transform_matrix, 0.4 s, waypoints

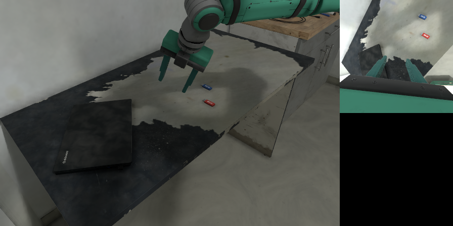R 516 386 917, 36 28 -89, -26 -89 -38, 70. Camera -153 361 1329, 78 5 -62, 3 -100 -4
matrix: 0.897 -0.259 0.358 0.516 -0.367 -0.888 0.276 0.386 0.246 -0.379 -0.892 0.917; gripper: 0.070

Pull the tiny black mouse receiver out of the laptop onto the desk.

matrix: 0.950 -0.061 0.308 0.403 -0.160 -0.937 0.311 0.461 0.270 -0.344 -0.899 0.877
